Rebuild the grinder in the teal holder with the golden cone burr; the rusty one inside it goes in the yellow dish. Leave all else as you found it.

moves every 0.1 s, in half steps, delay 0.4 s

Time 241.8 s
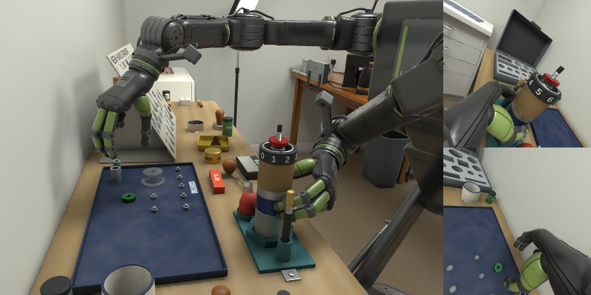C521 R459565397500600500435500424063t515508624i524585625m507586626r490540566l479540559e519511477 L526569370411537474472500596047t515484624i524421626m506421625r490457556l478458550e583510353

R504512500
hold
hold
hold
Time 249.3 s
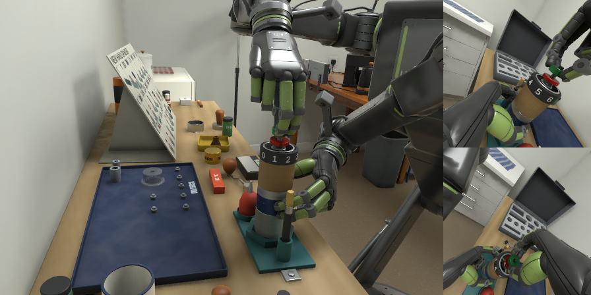C521 R526538369500600500508500400019t515529624i524563625m507563625r490542556l478541551e521498468 L526569370411537474472500596047t515484624i524421626m506421625r490457556l478458550e583510353

hold
R504498500
hold
hold
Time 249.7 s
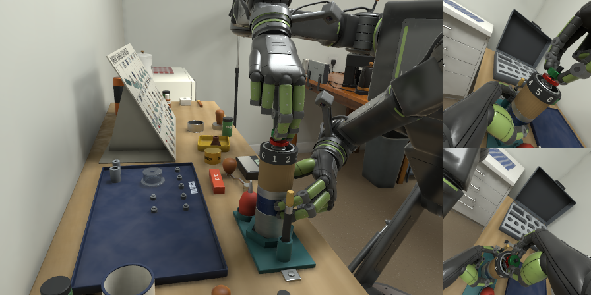C521 R526539369500600500508500400019t515529624i524563625m507563625r490542556l478541551e520498468 L526569370411537474472500596047t515484624i524421626m506421625r490457556l478458550e583510353

hold
R502498502500536500500
R502498502500572500500
R504498502500590500500e507470487
R504498500500596500500
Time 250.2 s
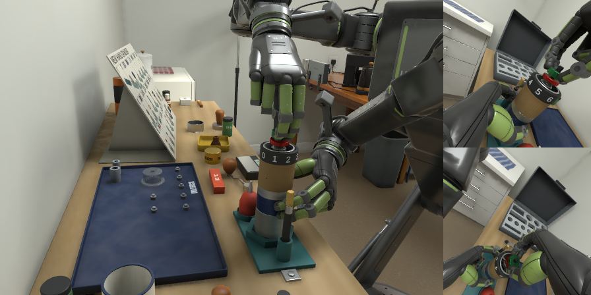C521 R526539369500600500508500400019t515529624i524563625m507563625r490542556l478541551e520498468 L527569370411537474472500596047t515484624i524421626m506421625r490457556l478458550e583510353

R502498498498598500500
R502498498498602502500e526470435
R502498500500606502500
R502498500500608500500
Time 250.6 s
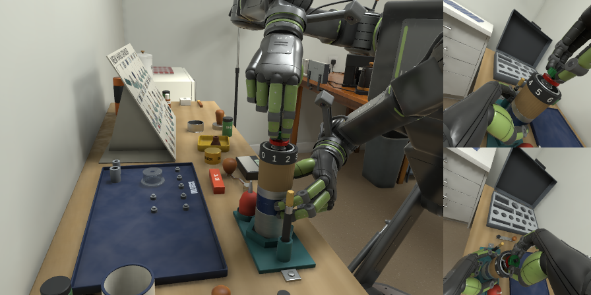C521 R526539370501600501450501414019t515529624i524563625m507563625r490542556l478541551e522492466 L527569370411537474472500596047t515484624i524422626m506421625r490457556l478458550e583510353

R502498500500608500500e547492409
R502498500500608500500
R504498502502606500500
R504498504502606500500t503516496i499492497r500501499e558518418
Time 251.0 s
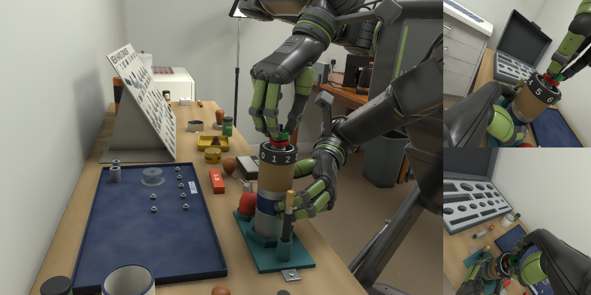C521 R526539369500600500407500463019t515529624i524563625m507563625r490542556l478541551e528488450 L526569370411537474472500596047t515484624i524421626m506421625r490457556l478458550e583510353

R504498504500588500500e554506434
R502498502500546500500
hold
hold
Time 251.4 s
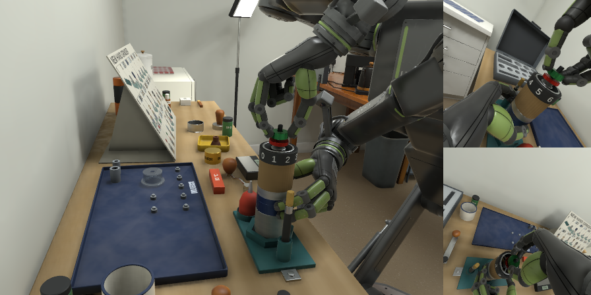C521 R526539369500600500408500540019t515529624i524563625m507563625r490542556l478541551e540489432 L526569370411537474472500596047t515484624i524422626m506421625r490457556l478458550e583510353

hold
hold
R504496502500490502500t501513496i498494498m499493497
R504494502500476500500t500505499i499498499m500497499
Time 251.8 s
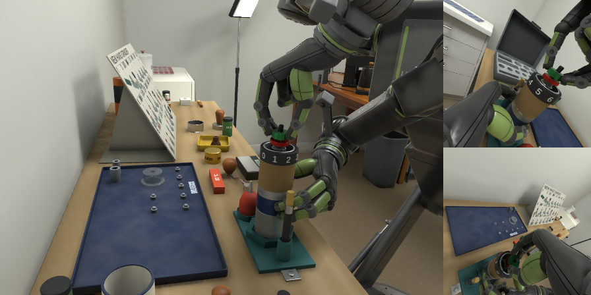C521 R526539369500600500425500566019t516529624i524562625m507563625r490543556l478541551e543489428 L527569370411537474472500596047t515484624i524422626m506421625r490457556l478458550e583510353

R500494502500444500500t500499500i500501500m500501500
R500496502500412500500t499497500i501502500m501503500e456474563
R502496504500396500500t499495500i501504500m500505500
R502496504500394500500i500505500m500506500r500499502l501498502
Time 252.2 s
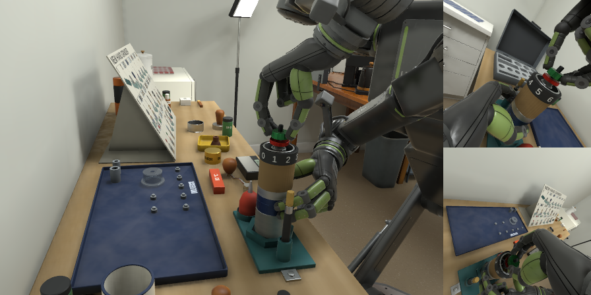C521 R526539369500600500420500559020t516529624i524563625m506563625r490543556l478541551e542488430 L527569370411537474472500596047t515484624i524422626m506421625r490457556l478458550e583510353

R502498502500394500500r500498506l500498505e452500585
R504498502502394500500t499500500m500502500r500499504l500499504
R504498502502394500500r500499507l500500503
R502500502500394498500e467530576
